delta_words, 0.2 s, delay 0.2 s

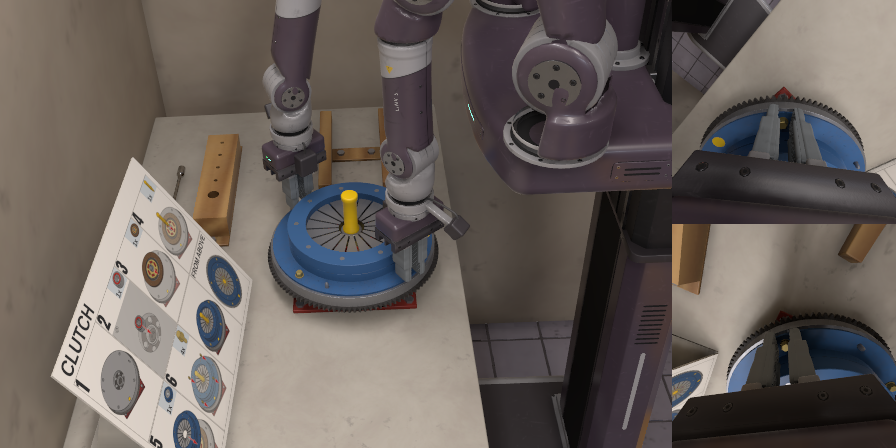R -117 937 1170, 0 100 0, 81 0 58, 16. L 62 938 989, 0 100 1, -81 1 -59, 16. Base. Camera 1023, -4 65 76, 100 6 0

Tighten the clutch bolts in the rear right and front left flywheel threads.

R left 3 near 4 ccw 38 L right 4 away 5 ccw 39 B500500500
